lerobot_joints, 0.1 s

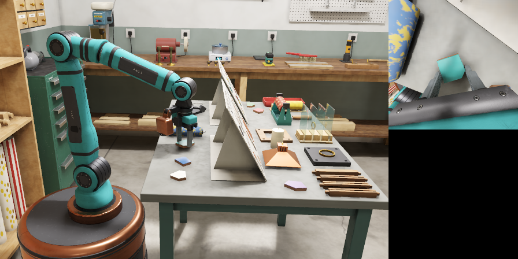R joints 37 -12 121 0 70 122, 430 -273 27, 0 0 -100, 37 -93 0, 56. Base. Camera 1 -1573 600, 32 88 -36, 94 -34 2
{"j1.pos": 36.5, "j2.pos": -11.6, "j3.pos": 121.1, "j4.pos": 0.0, "j5.pos": 70.4, "j6.pos": 121.5, "grip.pos": 51, "forward.pos": 0.0, "left.pos": 0.0, "turn_left.pos": 0.0}

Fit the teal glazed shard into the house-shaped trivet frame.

{"j1.pos": 36.5, "j2.pos": -12.1, "j3.pos": 119.4, "j4.pos": 0.0, "j5.pos": 72.6, "j6.pos": 121.5, "grip.pos": 39, "forward.pos": 0.0, "left.pos": 0.0, "turn_left.pos": 0.0}
